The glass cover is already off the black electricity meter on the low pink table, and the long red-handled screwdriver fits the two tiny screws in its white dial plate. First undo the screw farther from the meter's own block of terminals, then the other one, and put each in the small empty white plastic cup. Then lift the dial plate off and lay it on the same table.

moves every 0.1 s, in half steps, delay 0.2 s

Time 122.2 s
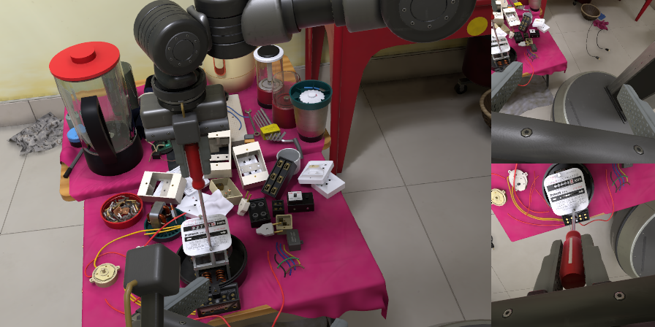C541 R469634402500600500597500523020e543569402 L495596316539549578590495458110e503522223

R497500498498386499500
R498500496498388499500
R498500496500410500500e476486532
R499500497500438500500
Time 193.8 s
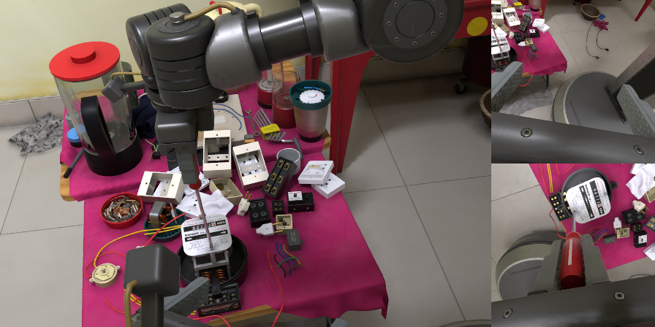C541 R468634400500600500499500600020e534566386 L495596316539549578590495458110e503522223

R500500500500486500500
R500500496500442500500
R501500494500402500500
R504500493500386500500
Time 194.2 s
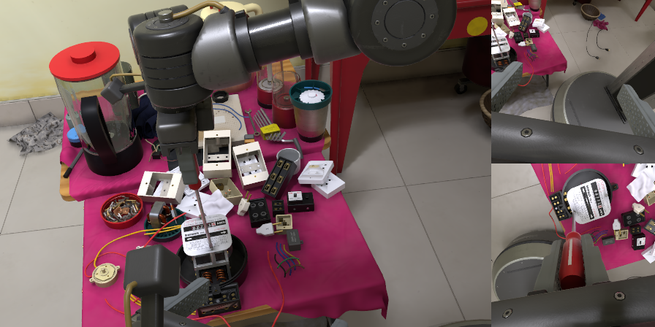C541 R468634400500600500489500599020e531564382 L495596316539549578590495458110e503522223

R506500494500382500500
R508500495500382500500
R509500496500382500500
R510500499500382500500
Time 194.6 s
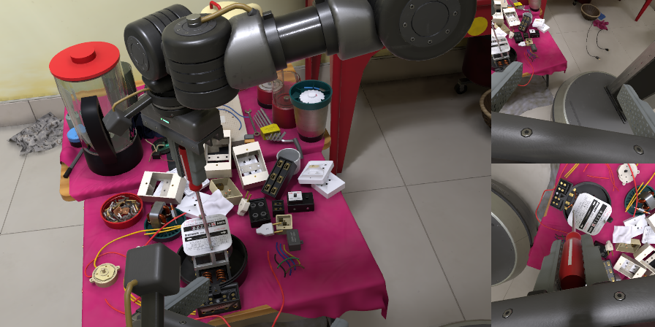C541 R469634398500600500418500558020e538567389 L495596316539549578590495458110e503522223

R510500499500382500500
R511500502500382500500
R509500505500382500500
R506500506498384499500
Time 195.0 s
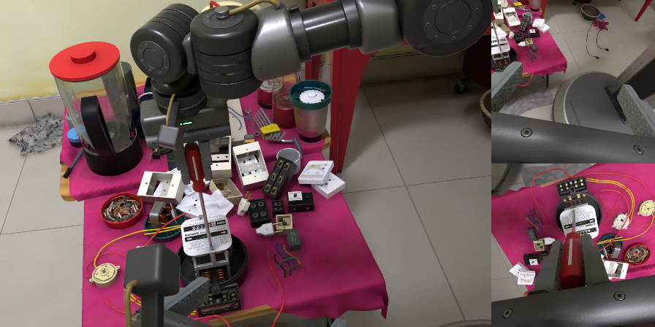C541 R470634398500600500404500473020e545569394 L495596316539549578590495458110e503522223

R506500506500384500500
R505500508500384500500
R504500509500384500500
R499500509500382500500
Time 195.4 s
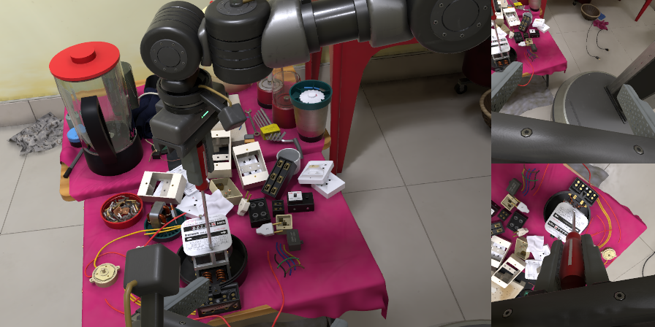C541 R472634399500600500459500409020e549570396 L495596316539549578590495458110e503522223

R498500508500382500500
R498500508500384500500
R496500507500386500500
R494500506500386500500
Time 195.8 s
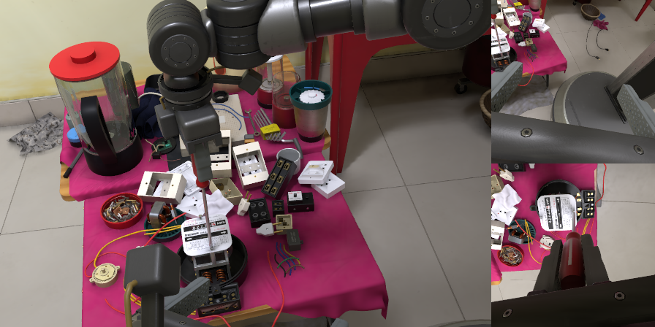C541 R472634401500600500545500411020e549570398 L495596316539549578590495458110e503522223

R492500505500382500500
R492500502500384500500
R490500501500384500500
R491500499500382500500
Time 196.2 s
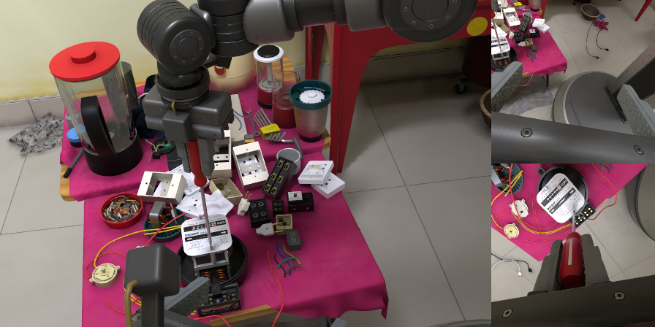C541 R471634402500600500597500477020e544569402 L495596316539549578590495458110e503522223

R492500498500382500500
R493500496500382500500
R494500494498384499500
R495500492500382500500
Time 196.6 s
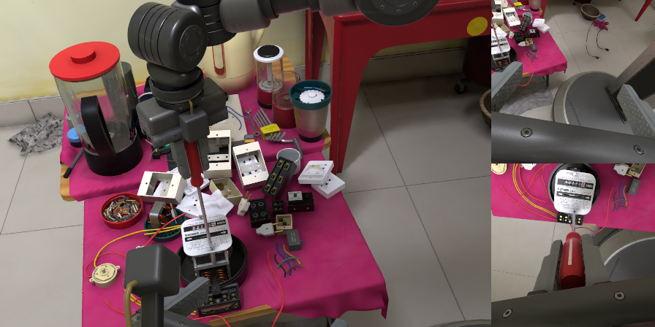C541 R469634402500600500580500560020e537567408 L495596316539549578590495458110e503522223

R497500493500394500500e470480543
R499500495501422498500
R500500496501452498500
R499500497500478500500
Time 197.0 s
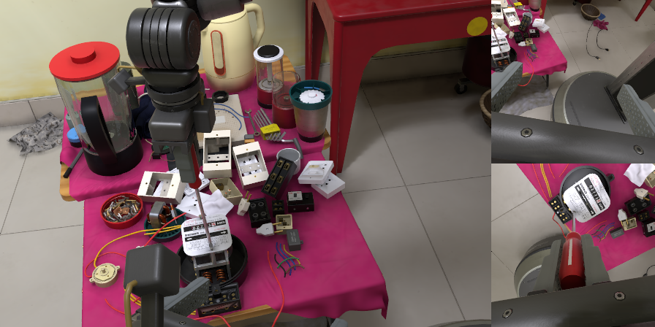C541 R468634401500600500510500599020e529562419 L495596316539549578590495458110e503522223

R500496500
R500490500
R500486500500516500500
R500488504500558500500e511512469
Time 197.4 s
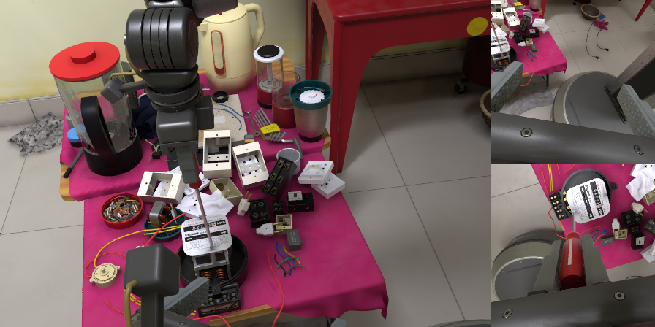C541 R468633400500600500495500600020e527561421 L495596316539549578590495458110e503522223

R499490506500594500500e532526431
R501492505500608500500e551534407
R509492505503612499500e551528423
R512494507503614499500e545520452
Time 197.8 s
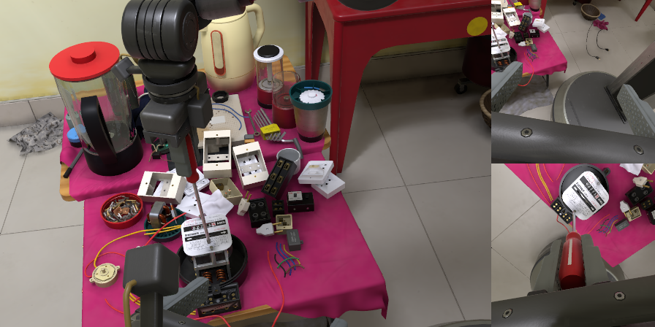C541 R467631401500600499542501591020e530563413 L495596317539549578590495458110e503522223

R509496505502614501500
R510500503500614500500
R508500502500612500500
R508498498502612501500
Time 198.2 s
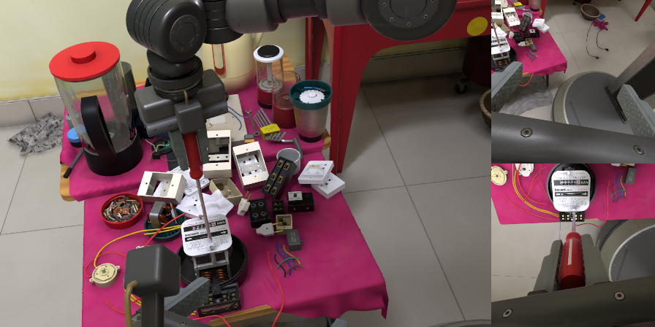C541 R469630402500600500596500528020e539568401 L495596316539549578590495458110e503522223

R508498498502612501500
R507500497500612500500
R506500494500612500500
R505498491500612500500
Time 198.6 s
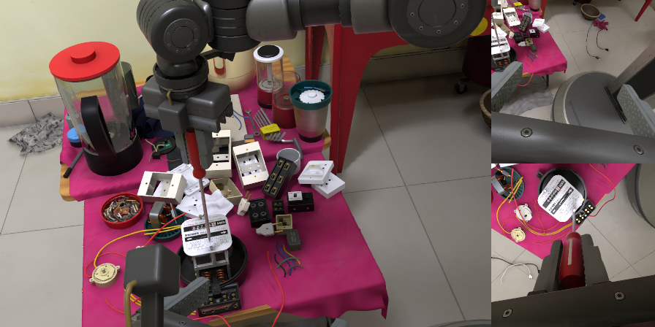C541 R471630402500600500585500447020e546569398 L495596316539549578590495458110e503522223

R504500493500612500500
R502500492500612500500
R500498493500610500500
R498498492500612500500
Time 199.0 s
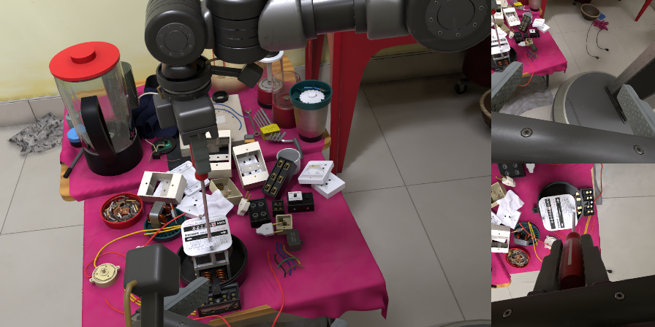C541 R472630401500600500517500401020e549570397 L495596316539549578590495458110e503522223

R496500491500612500500
R495500492502612501500
R493500496500612500500
R492500498500612500500
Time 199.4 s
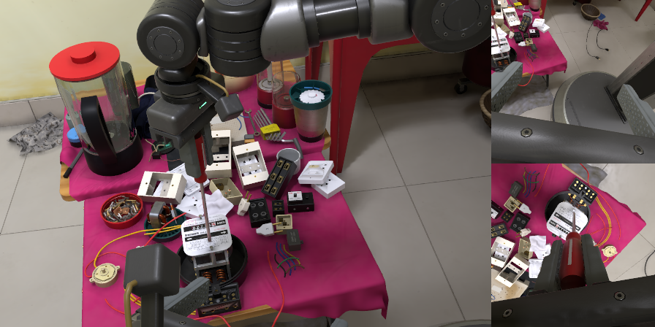C541 R472630399500600500438500422020e549570396 L495596316539549578590495458110e503522223

R492500498500612500500
R493498500500610500500
R493498500500610500500
R493498500501612498500
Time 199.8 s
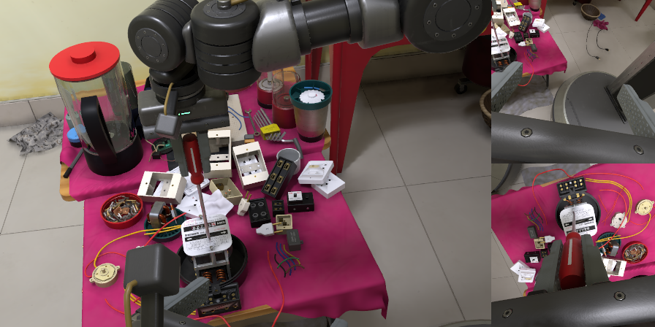C541 R470630398500600500400500494020e546569396 L495596316539549578590495458110e503522223

R493500503501612498500e474494494
R494500506500610500500
R496500507500610500500
R496498507500598500500
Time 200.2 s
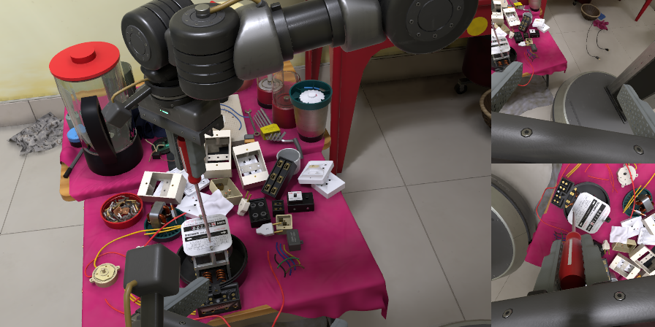C541 R468630399500600500429500570020e540568394 L495596316539549578590495458110e503522223

R499498506503580499500e483496494
R500500504501556498500
R500500504500534500500e497500501
hold
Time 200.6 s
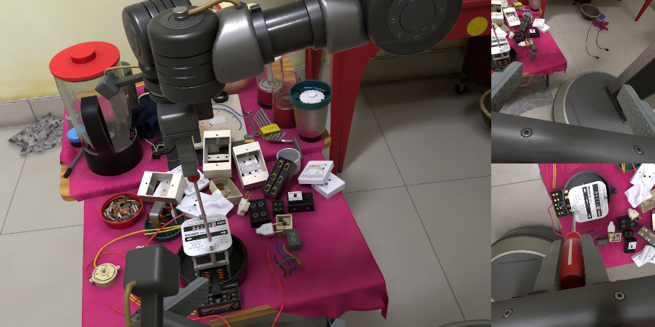C541 R468630400500600500488500599020e535566391 L495596316539549578590495458110e503522223

hold
R501506498500496500500
R501514498500492500500
R499514497
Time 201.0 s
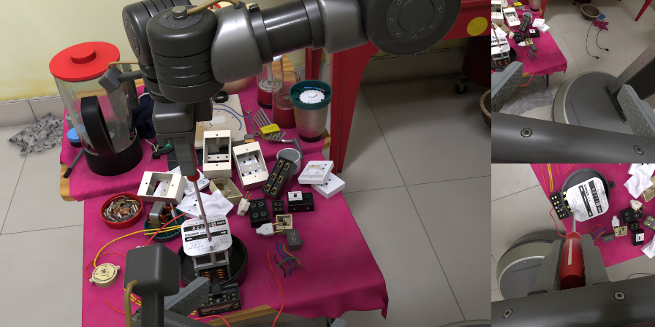C541 R468630400500600500498500600020e534566391 L495596316539549578590495458110e503522223

R500510500
R500508500
R500508500
hold
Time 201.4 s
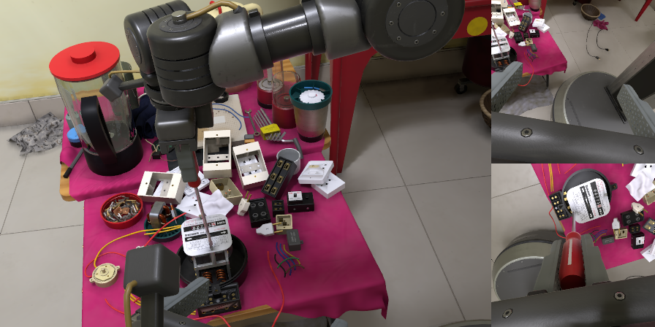C541 R468633400500600500495500600020e535566388 L495596316539549578590495458110e503522223

hold
hold
R502498501
R502496501
hold
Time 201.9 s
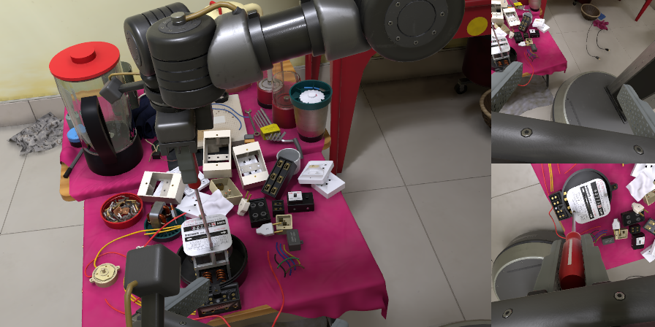C541 R468633400500600500495500600020e534566387 L495596316539549578590495458110e503522223

hold
R499502502
R499506502
hold
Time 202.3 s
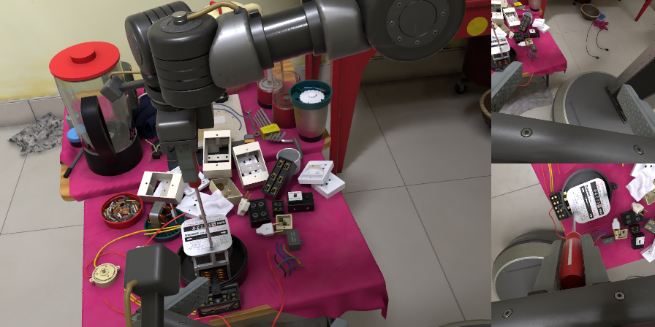C541 R468633400500600500495500600020e535566387 L495596316539549578590495458110e503522223

hold
hold
R501500498
R501496498
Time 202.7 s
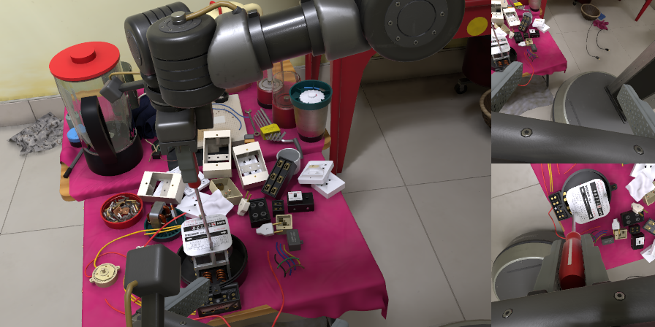C541 R468633400500600500495500600020e534566387 L495596316539549578590495458110e503522223

hold
hold
R500502500
R500506500
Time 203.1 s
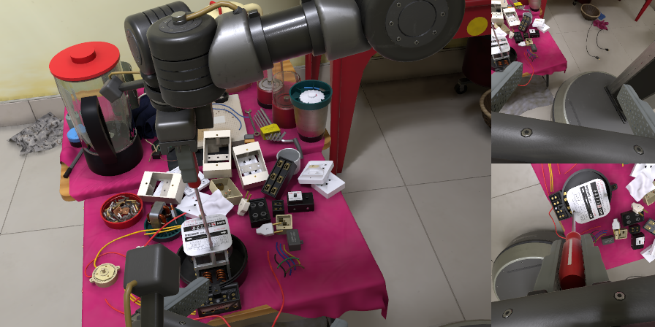C541 R468633400500600500495500600020e535566387 L495596316539549578590495458110e503522223

hold
hold
hold
hold
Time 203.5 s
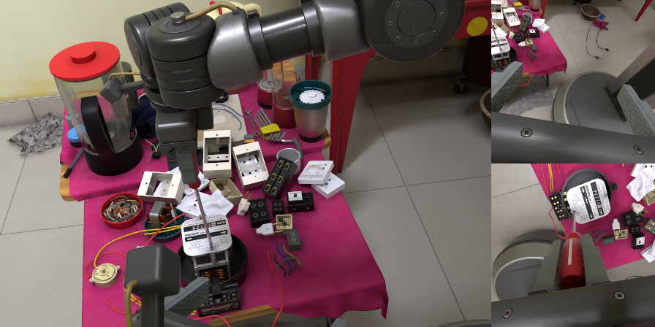C541 R468633400500600500495500600020e534566387 L495596316539549578590495458110e503522223

R500494500
R500484500
R500482500
R503488499
R500492500
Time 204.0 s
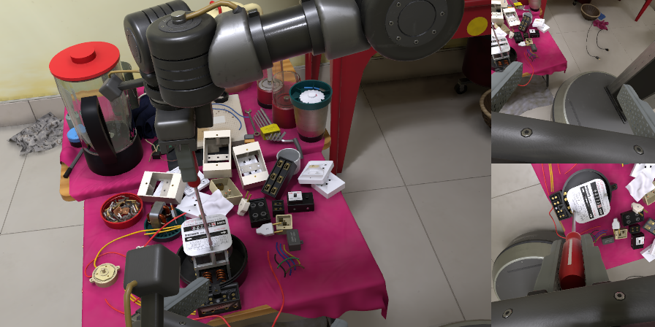C541 R468632400500600500495500600020e534566388 L495596316539549578590495458110e503522223

R500496500
hold
hold
R500506500500498500500
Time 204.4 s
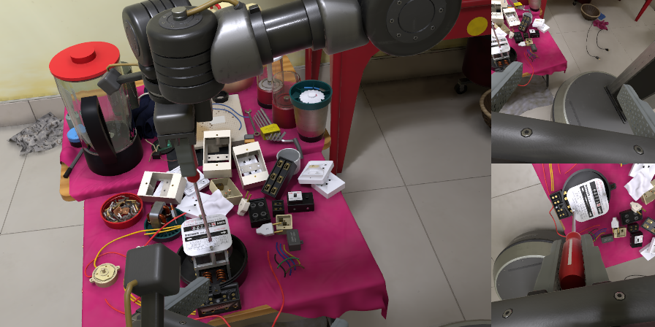C541 R468630400500600500495500600020e534566391 L495596316539549578590495458110e503522223

R500512500
R500512500
R500510500
R500510500
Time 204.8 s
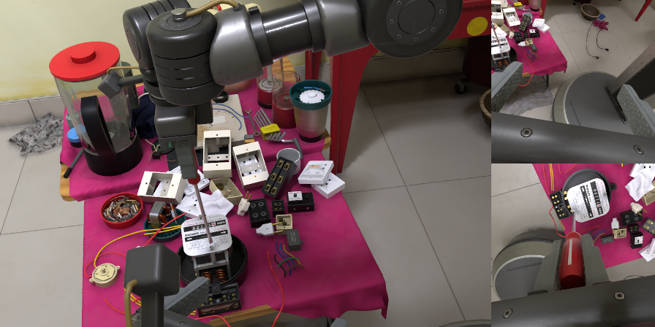C541 R468631400500600500494500600020e534566389 L495596316539549578590495458110e503522223

R500508500
R500504500
hold
hold
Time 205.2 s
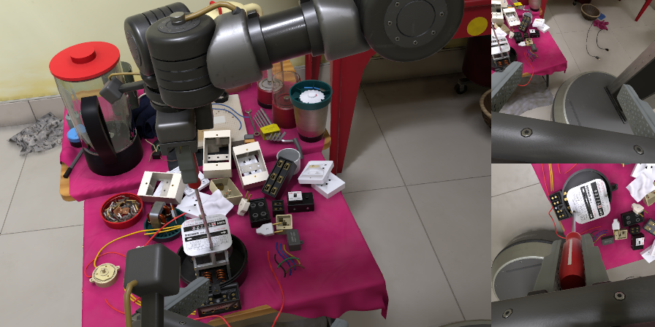C541 R468633400500600500494500600020e534566387 L495596316539549578590495458110e503522223

R500500500
R500496500
hold
hold
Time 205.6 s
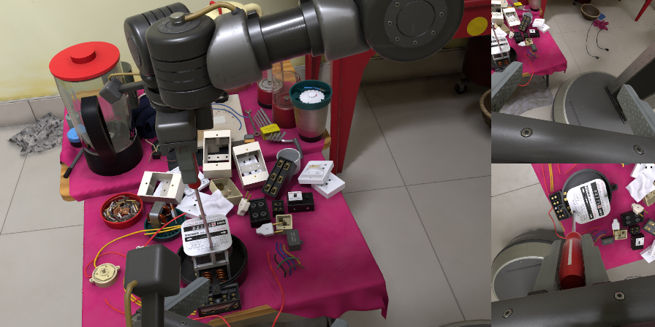C541 R468633400500600500494500600020e534566387 L495596316539549578590495458110e503522223

R502502501
R500506500
hold
R500504500
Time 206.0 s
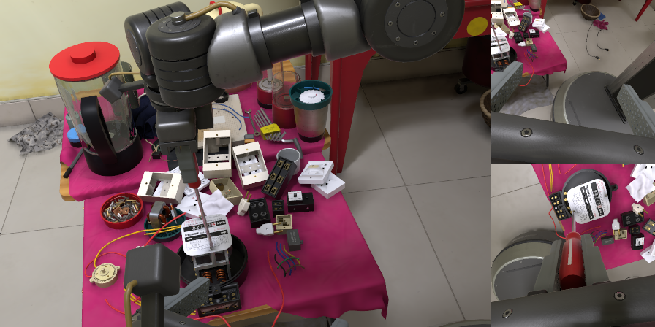C541 R468633400500600500494500600020e534566387 L495596316539549578590495458110e503522223

hold
hold
R500498500
R502496501
R500496500
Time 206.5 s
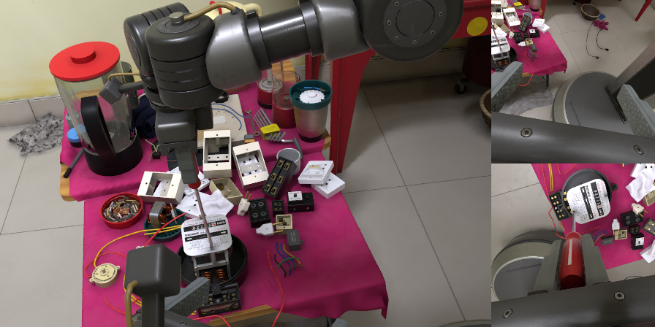C541 R468633400500600500494500600020e534566387 L496596316539549578590495458110e503522223

hold
R500502500
R500506500
hold
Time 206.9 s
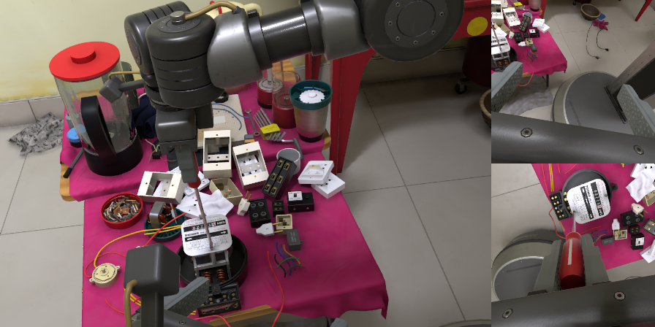C541 R468633400500600500494500600020e534566387 L495596316539549578590495458110e503522223

R500504500
hold
hold
R502494501
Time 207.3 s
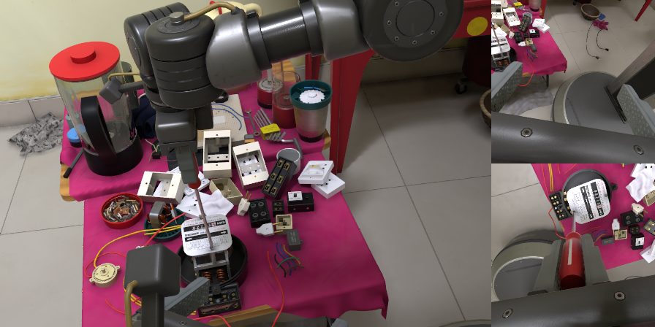C541 R468633400500600500494500600020e534566386 L495596316539549578590495458110e503522223

R502484501
R500482500
R500488500
R500492500
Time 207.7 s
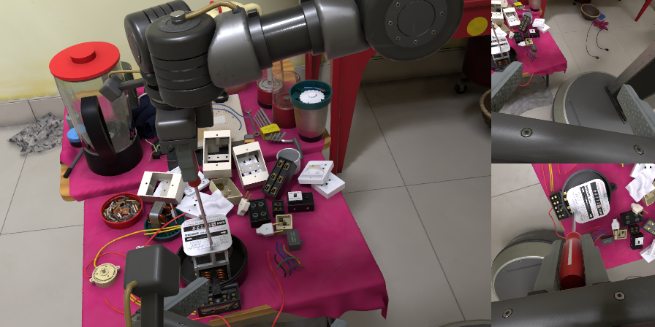C541 R468632400500600500494500600020e534566388 L495596316539549578590495458110e503522223

hold
hold
hold
R500506500
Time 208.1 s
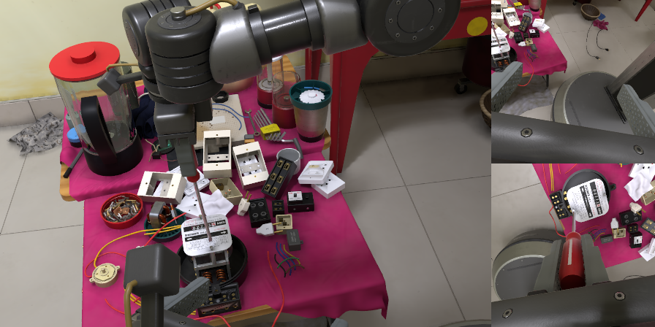C541 R468630400500600500494500600020e534566390 L495596316539549578590495458110e503522223

R500512500500502500500
R498512499
R498510499
R500508500
